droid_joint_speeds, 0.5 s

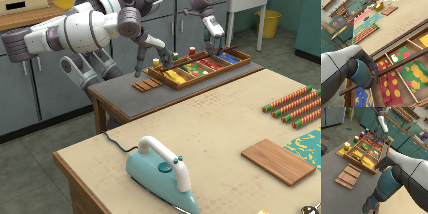R joints -17 91 69 116 122 -76 -41, 556 -405 128, -1 0 -100, 35 94 0, 119, tips 22 -14 152, 30 130 153, 6 130 155. L joints 149 41 -106 131 64 -66 77, 632 8 65, 3 -1 -100, -94 35 -3, 6, tips 23 -43 153, 33 -68 154, 7 -70 154. Torso joints 276. Base. Camera 1340 -1619 808, -45 73 -51, 85 52 0

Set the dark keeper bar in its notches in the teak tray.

[0.00, 0.00, 0.00, 0.00, 0.00, 0.00, 0.00, 0.00, 0.000, 0.000, 0.000, 0.000, 0.000, 0.000, 0.000, 0.000, 0.000, 0.00, 0.00, 0.00, 0.01, -0.01, 0.00, 0.01, 1.00, 0.003, -0.002, -0.001, 0.000, 0.000, 0.000, 0.000, 0.000, 0.000, 0.000, 0.000, 0.000, 0.000]
